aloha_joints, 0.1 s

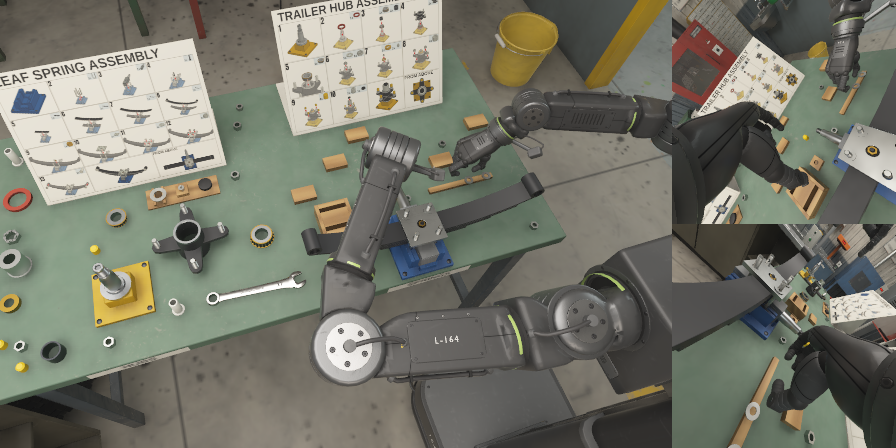R joints 75 17 -88 82 96 -50 -32, 498 89 75, 1 5 -100, 0 100 5, 19, tips 13 17 91, 14 61 92, 5 37 63, -8 34 55, -18 33 50. L joints 105 85 -94 122 89 -63 14, 452 310 233, 0 0 -100, -90 43 0, 45, tips 13 0 104, 13 -79 106, 6 -37 62, -8 -34 55, -18 -33 50. Torso joints 712. Base. Camera -18 593 988, 45 -17 -88, -30 -95 3
[1.837, 1.492, -1.642, 2.137, 1.553, -1.091, 0.237, 0.56, 0.013, 0.000, 0.104, 0.013, -0.079, 0.106, 0.006, -0.037, 0.062, -0.008, -0.034, 0.055, -0.018, -0.033, 0.050, 1.316, 0.293, -1.540, 1.439, 1.670, -0.870, -0.557, 0.23, 0.013, 0.017, 0.091, 0.014, 0.061, 0.092, 0.005, 0.037, 0.063, -0.008, 0.034, 0.055, -0.018, 0.033, 0.050, 0.712, 0.000, 0.000, 0.000]

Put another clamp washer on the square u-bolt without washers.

[1.837, 1.493, -1.642, 2.135, 1.554, -1.091, 0.235, 0.56, 0.013, 0.000, 0.104, 0.013, -0.079, 0.106, 0.006, -0.036, 0.061, -0.008, -0.034, 0.054, -0.018, -0.033, 0.050, 1.260, 0.348, -1.524, 1.385, 1.718, -0.882, -0.699, 0.24, 0.013, 0.018, 0.091, 0.014, 0.060, 0.092, 0.005, 0.037, 0.063, -0.008, 0.034, 0.055, -0.017, 0.033, 0.050, 0.712, 0.000, 0.000, 0.000]
